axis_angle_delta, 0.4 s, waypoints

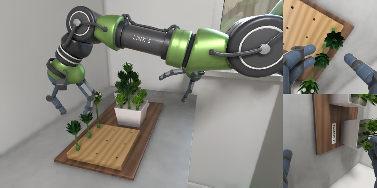R 436 -256 945, 69 -7 -72, 71 -7 70, 126, tips 0 -75 146, 12 74 147, -12 74 147. L 757 61 991, 2 -13 -99, 98 18 0, 48, tips 0 33 146, 12 -32 147, -12 -33 147. Base. Camera 539 500 1216, 5 -93 -37, -100 -6 0

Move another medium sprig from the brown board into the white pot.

right position: 0.0 0.0 0.0; rotation: 0.66 0.75 -0.02 0.1; index: 0.0 0.0 0.0; middle: 0.0 0.0 0.0
left position: 0.7 0.9 -1.6; rotation: -0.14 -0.84 -0.52 0.5; gripper: 4.8; thumb: 0.0 0.1 0.0; index: 0.0 -0.1 0.0; middle: 0.0 -0.1 0.0
